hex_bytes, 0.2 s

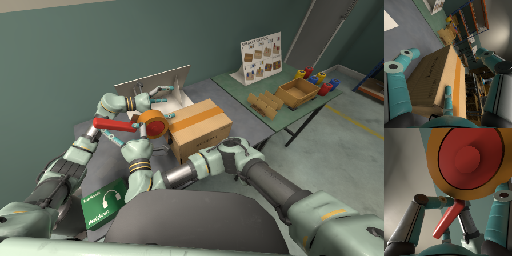R -199 395 352, -29 -13 95, -68 72 -11, 122, tips 0 5 131, 82 51 140, -94 48 133. L -104 454 536, 89 24 38, 21 -97 11, 118, tips 0 67 146, 58 -34 147, -57 -32 147. Base. Head 3 50. Camera 687, 0 77 64, 100 0 0

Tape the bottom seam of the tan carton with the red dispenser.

8237248327E38749DA2A88008008008008008008008008008008008008008008001468008008008008008007FA7FD7F4800800800800800
